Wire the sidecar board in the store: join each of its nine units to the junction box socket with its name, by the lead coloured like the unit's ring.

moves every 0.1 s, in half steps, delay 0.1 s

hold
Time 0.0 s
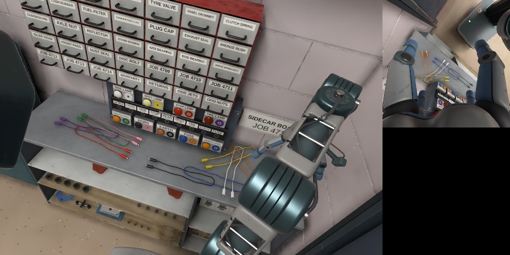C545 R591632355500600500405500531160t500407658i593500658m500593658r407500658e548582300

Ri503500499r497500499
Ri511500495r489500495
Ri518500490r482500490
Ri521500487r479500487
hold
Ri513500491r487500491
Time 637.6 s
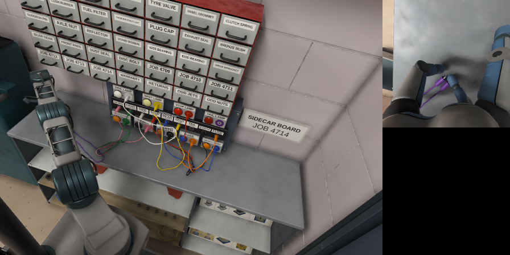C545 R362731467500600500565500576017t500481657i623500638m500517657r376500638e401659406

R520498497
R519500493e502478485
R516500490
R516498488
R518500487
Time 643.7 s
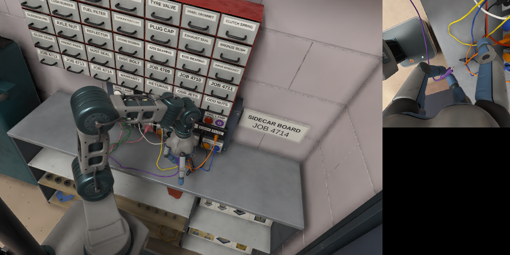C545 R518692395500600500599500512007t500487656i598500656m500513656r402500656e456607364

R582510480500526500500
R582512482500526500500
R582514482501526498500e565526513
R582514482501526498500e564528511
R580514482500526498500e568524510
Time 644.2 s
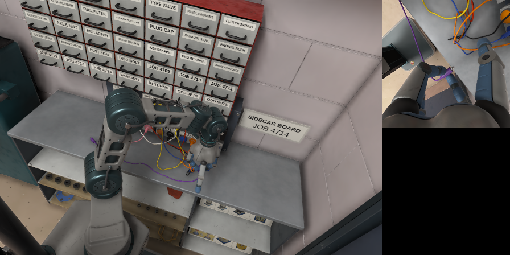C545 R542696390500600500599500485007t500487656i598500656m500513656r402500656e478612369

R584514481500526500500e572520507
R582514482500526500500e571524505
R582514482501526498500
R582514482501526498500
R582514482500526498500
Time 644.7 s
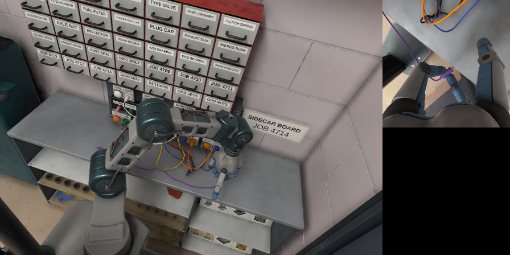C545 R564700385500600500592500462007t500487656i598500656m500513656r402500656e498618370

R582514482500526498500
R580514482501526498500
R578512483502524500500
R567510486500522500500
R555510489500518498500
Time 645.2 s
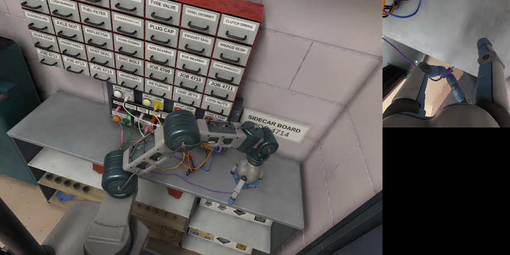C545 R584703381500600500582500443007t500487656i598500656m500513656r402500656e514625370

R541506490501514498500
R533504492501510498500
R517504496
R506500501
hold
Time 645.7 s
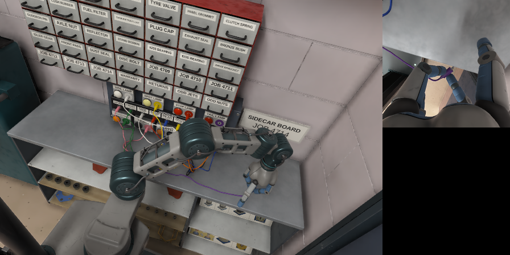C545 R594705379500600500574500433007t500487656i598500656m500513656r402500656e523629369

hold
hold
hold
R512502497500502500500
R525504494
R538506488500502500500
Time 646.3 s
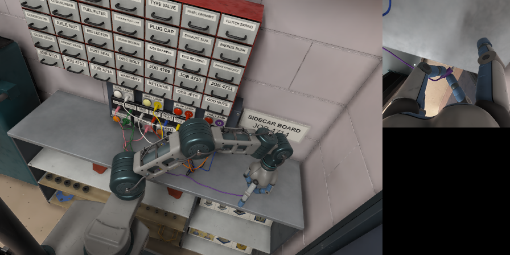C545 R595704378501600500574500433007t500487656i598500656m500513656r402500656e524629369

R545504489500504500500
R549504488
R549506488500504500500
R546506487e545532489
R545506489500502500500
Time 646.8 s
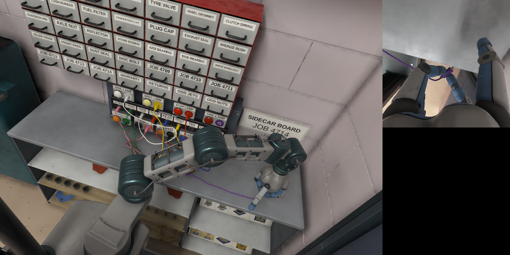C545 R608706375500600500572500430007t500487656i598500656m500513656r402500656e538637366

R535504491500502500500
R523502494
R512500497501502498500
hold
hold
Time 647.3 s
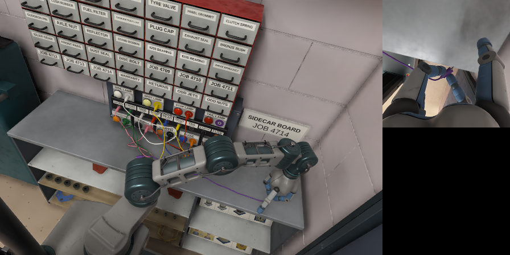C545 R615707374500600500571500429007t500487656i598500656m500513656r402500656e543640364

R500500500
hold
hold
Re500510502
Re501520504
Re499524504
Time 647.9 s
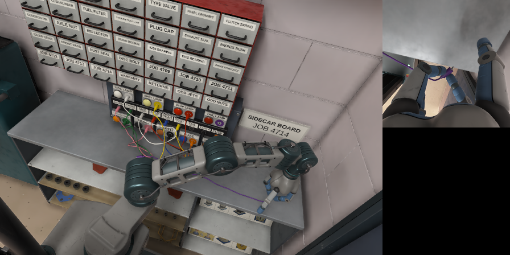C545 R615707374500600500570500429007t500487656i598500656m500513656r402500656e543641364

R500498500499506502500
R500496500499514504500
R502494500499524504500e517514502
R502490500499534506500e520532505
R502490501498542509500e526524506
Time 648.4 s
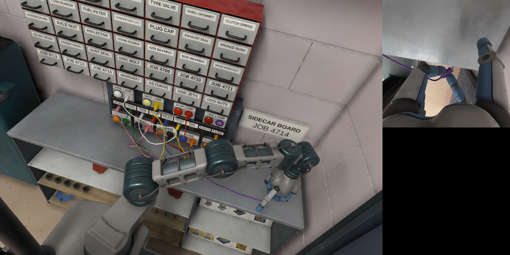C545 R615706373498600500563501422007t500487656i598500656m500513656r402500656e545645365

R500488502499552513500e533504498
R501484498499556513500m500483490e535490491
R501488498499556513500e532502486
R502486500499548511500e525504486
R500490498498538509500e524510488
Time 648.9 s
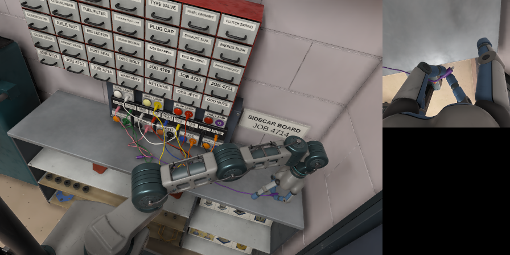C545 R615703374488599502520504402007t500487656i598500656m500513656r402500656e553648364

R500492500499528506500e518508491
R500494500501520504500
R500498500500512502500
hold
hold
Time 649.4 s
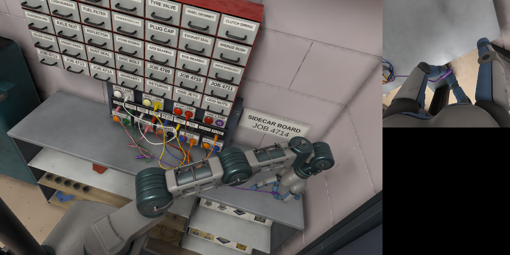C545 R615701373484599505495504400007t500487656i598500656m500513656r402500656e557650362

R500498500500500500500
hold
hold
R500500500
R500504500500496500500
R500512500500490498500
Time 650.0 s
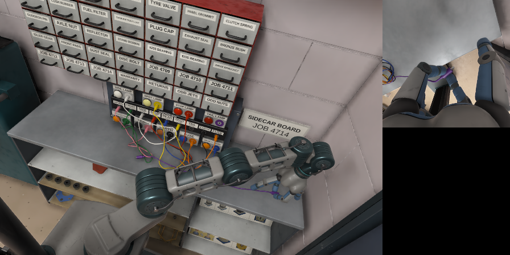C545 R615701374483599505495504400007t500487656i598500656m500513656r402500656e557650362

R498526500501482494500
R496538499500470492500
R494550499499460488500
R494562499499452486500
R494564501501452485500
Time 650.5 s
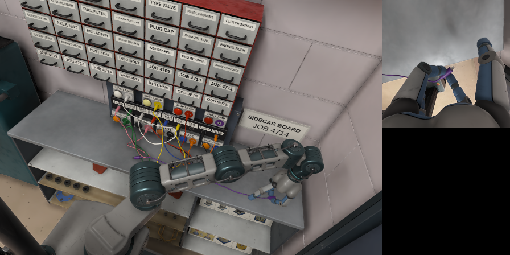C545 R615710373490599502521504402007t500487656i598500656m500513656r402500656e552652366

R496558499501456487500
R495550497500464490500
R496540499498474492500
R498536499499484494500
R500532498499492496500
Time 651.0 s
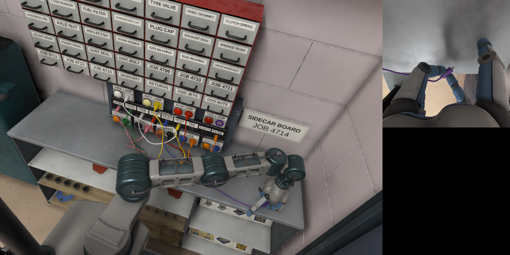C545 R614724373499600500552500415007t500487656i598500656m500513656r402500656e544667370

R500530498
R500524498
R500516498
hold
R498502500
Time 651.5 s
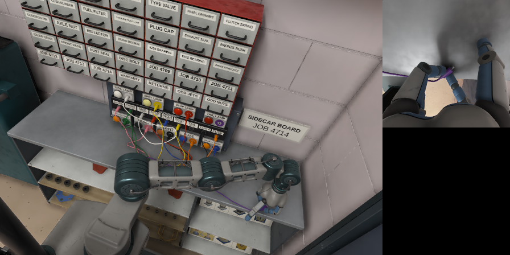C545 R614731373500600500554500416007t500487656i598500656m500513656r402500656e543674370

hold
R500500500
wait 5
Rt500508496m500485492
Rt500506498m500488494r501500500
Rt500505498m500490495e497504488
Rt500504498m500492496e498506484
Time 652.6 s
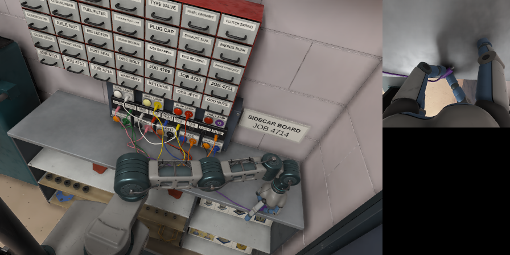C545 R614731373500600500554500416007t500486657i598500656m500513656r403500656e543674370

R501500498t500504498i501500499m500494497r498500499e496506483
R501500494504498493500t500503499i503500498m500495498r496500498
R494500493511498485500i505500497r494500497
R494502499516498480500i506500497m500496498r493500497
R495500495523500478500i506500497r493500497
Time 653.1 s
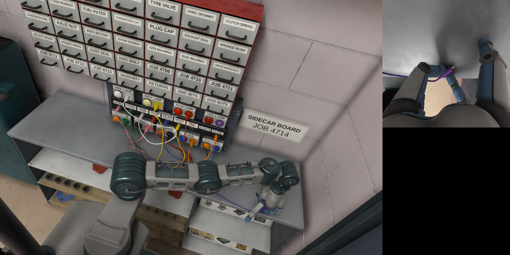C545 R614731372506600500555497416009t500486657i600500655m500513657r400500655e539677367

R489500497528500472500t500503499i506500497r494500497e437454454
R490500502524500465500i505500497r496500497e424484467
R493502498526500463500i504500497m500496498r496500497e423506461
R494502493526500463500i503500498
R494504493526500463500
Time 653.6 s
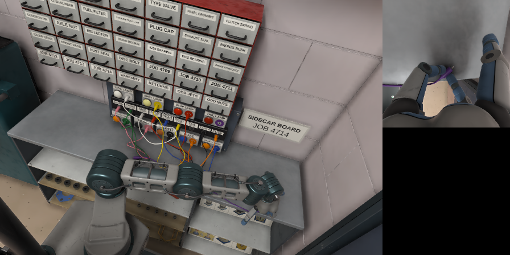C545 R613731372532592521555500416009t500486658i608500650m500514657r392500650e521669356

R495504495522500466500i502500499
R499504494515500476500r499500499
R499504496511500485500
R500504498507500488500
R500502498507500488500
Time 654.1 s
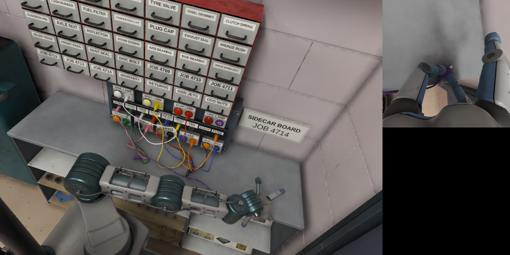C545 R612731371554576536555501416008t500486658i611500649m500513657r390500649e508675347

R504502501508500490500e494474491
R504502499508500490500
R497506497509500485500
R491510496516500473500
R491512498522500466500e512442481
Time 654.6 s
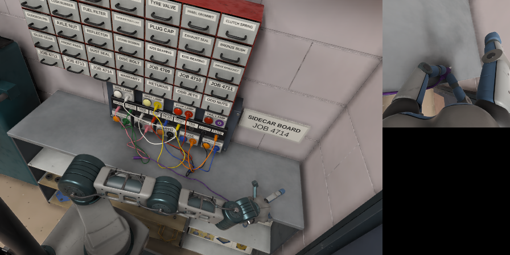C545 R613731371564564543555500417008t500486657i611500649m500513656r390500648e505667344

R493516498524500463500e517488477
R496516499524500463500e513532476
R498520499524500465500e517560475
R498518499520500470500e520560481
R500514498511500485500i501500499m500497499r499500500
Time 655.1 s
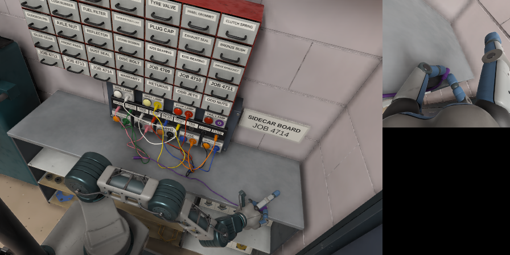C545 R612733371580529553555500416009t500485658i611500649m500513657r390500648e509672338

hold
hold
hold
Rt500512494m500486493r499500499
Rt500522486i499500501m500471481r501500500
Rt500531477i495500503m500459466r503500502
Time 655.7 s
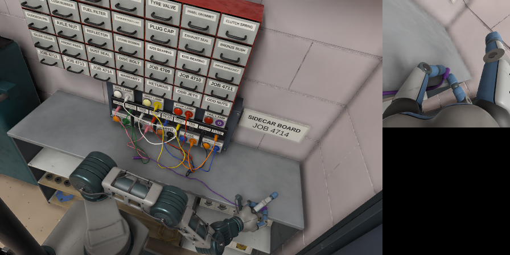C545 R612733371581524553555500416009t500485658i612500648m500514657r388500648e509674337

Rt500531477i493500504m500458465r507500504
Ri493500504m500458464r507500504
Rt500529479i493500504r507500504
Rt500528481i494500503r506500504
Ri493500503
